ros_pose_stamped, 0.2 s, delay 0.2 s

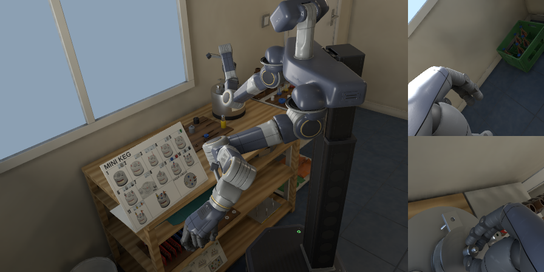R 248 -735 232, 0 1 -100, -23 -97 -1, 12, tips 15 33 124, 24 60 126, 6 60 125, -10 43 56, -22 42 51. L 445 501 258, 0 0 -100, -95 -33 0, 45, tips 15 -17 124, 24 -76 126, 7 -77 125, -10 -40 66, -21 -39 60. Base. Camera 406 1125 979, 1 -85 -52, -100 4 -8
right_pose: {position: {x: 0.2478, y: -0.7352, z: 0.2317}, orientation: {x: -0.993, y: 0.114, z: -0.002, w: 0.003}}
right_gripper: {position: 0.0116}
right_thumb: {thumb_x: 0.0154, thumb_y: 0.0334, thumb_z: 0.1237}
right_index: {index_x: 0.0236, index_y: 0.0597, index_z: 0.1256}
right_middle: {middle_x: 0.0065, middle_y: 0.0602, middle_z: 0.1250}
right_ring: {ring_x: -0.0103, ring_y: 0.0431, ring_z: 0.0562}
right_little: {little_x: -0.0219, little_y: 0.0418, little_z: 0.0507}
left_pose: {position: {x: 0.4447, y: 0.5011, z: 0.2580}, orientation: {x: 0.814, y: -0.581, z: -0.001, w: 0.000}}
left_gripper: {position: 0.0446}
left_thumb: {thumb_x: 0.0150, thumb_y: -0.0168, thumb_z: 0.1241}
left_index: {index_x: 0.0238, index_y: -0.0762, index_z: 0.1255}
left_middle: {middle_x: 0.0066, middle_y: -0.0766, middle_z: 0.1254}
left_ring: {ring_x: -0.0099, ring_y: -0.0404, ring_z: 0.0661}
left_little: {little_x: -0.0210, little_y: -0.0395, little_z: 0.0596}
base: {forward: 0.0000, left: 0.0000, turn_left: 0.000}

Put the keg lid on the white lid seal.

right_pose: {position: {x: 0.2482, y: -0.7331, z: 0.2314}, orientation: {x: -0.994, y: 0.109, z: -0.001, w: -0.007}}
right_gripper: {position: 0.0001}
right_thumb: {thumb_x: 0.0160, thumb_y: 0.0515, thumb_z: 0.1169}
right_index: {index_x: 0.0218, index_y: 0.0501, index_z: 0.1223}
right_middle: {middle_x: 0.0062, middle_y: 0.0505, middle_z: 0.1210}
right_ring: {ring_x: -0.0106, ring_y: 0.0426, ring_z: 0.0558}
right_little: {little_x: -0.0215, little_y: 0.0418, little_z: 0.0506}
left_pose: {position: {x: 0.4446, y: 0.5013, z: 0.2580}, orientation: {x: 0.814, y: -0.581, z: 0.000, w: 0.001}}
left_gripper: {position: 0.0444}
left_thumb: {thumb_x: 0.0151, thumb_y: -0.0168, thumb_z: 0.1241}
left_index: {index_x: 0.0238, index_y: -0.0759, index_z: 0.1255}
left_ring: {ring_x: -0.0100, ring_y: -0.0405, ring_z: 0.0653}
left_little: {little_x: -0.0207, little_y: -0.0395, little_z: 0.0597}
